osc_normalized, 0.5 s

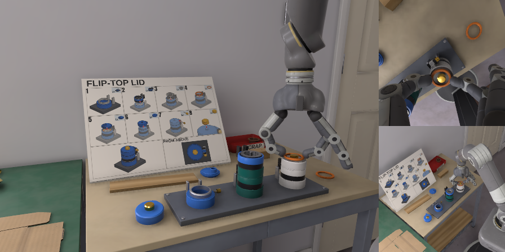R 491 -215 88, -2 -1 -100, -76 -65 3, 37, tips 0 -33 158, 30 110 168, 0 28 160, -30 107 170. Base. Camera 93 319 303, 84 -50 -22, -51 -86 0

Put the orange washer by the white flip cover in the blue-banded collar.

[0.050, 0.290, 0.254, 0.000, 0.000, 0.000, 0.71, 0.000, 0.000, 0.000, 0.000, -0.053, 0.029, 0.000, 0.000, 0.000, 0.000, -0.038, 0.018, 0.000, 0.000, 0.000]
